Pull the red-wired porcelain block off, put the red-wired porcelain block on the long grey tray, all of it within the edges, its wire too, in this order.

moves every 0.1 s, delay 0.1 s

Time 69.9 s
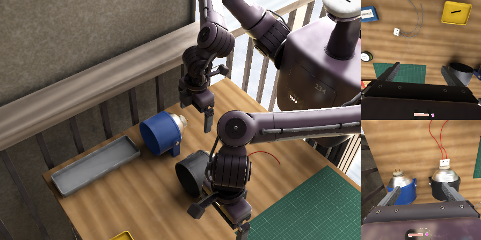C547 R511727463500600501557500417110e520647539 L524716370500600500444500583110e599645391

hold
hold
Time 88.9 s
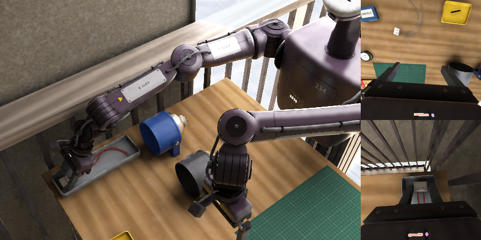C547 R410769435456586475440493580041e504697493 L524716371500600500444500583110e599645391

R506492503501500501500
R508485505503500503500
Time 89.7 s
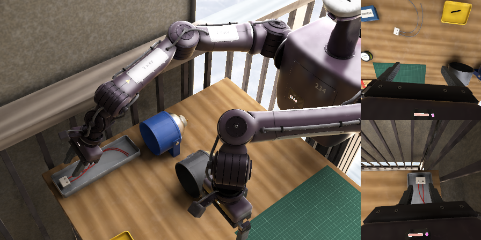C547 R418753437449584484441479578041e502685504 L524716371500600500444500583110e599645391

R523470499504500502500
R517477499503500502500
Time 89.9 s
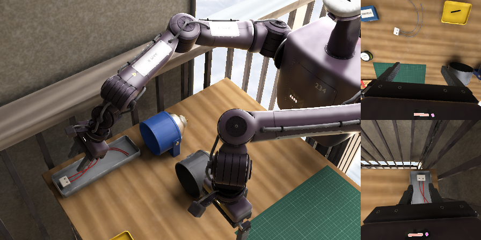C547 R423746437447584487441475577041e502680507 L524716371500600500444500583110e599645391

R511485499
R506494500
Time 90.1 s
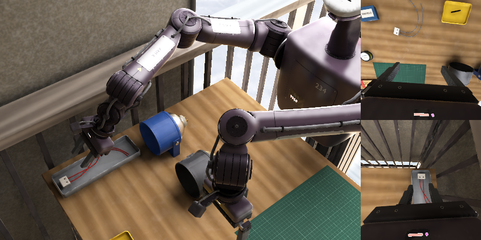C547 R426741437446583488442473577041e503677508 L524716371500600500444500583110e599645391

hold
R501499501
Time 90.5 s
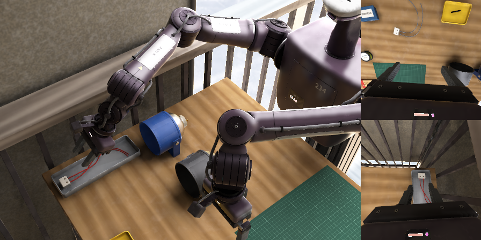C547 R427741437446583489442473577041e503676508 L524716371500600500444500583110e599645391

R502499500
hold
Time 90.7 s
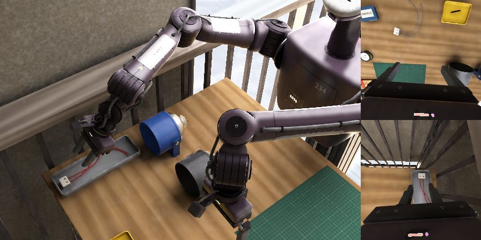C547 R427740436446583489442473577041e503676508 L524716371500600500444500583110e599645391

hold
hold
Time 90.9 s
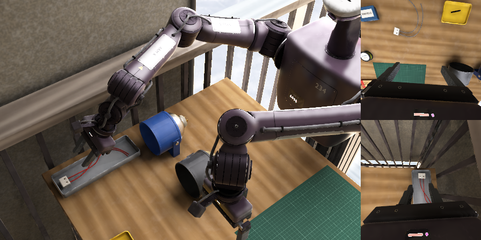C547 R427740436446583488442473577041e503676508 L524716371500600500444500583110e599645391

hold
hold
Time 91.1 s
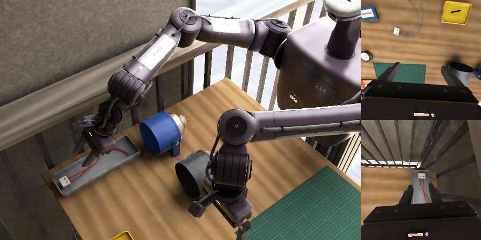C547 R427741436446583488442473577041e503676508 L524716371500600500444500583110e599645391

done
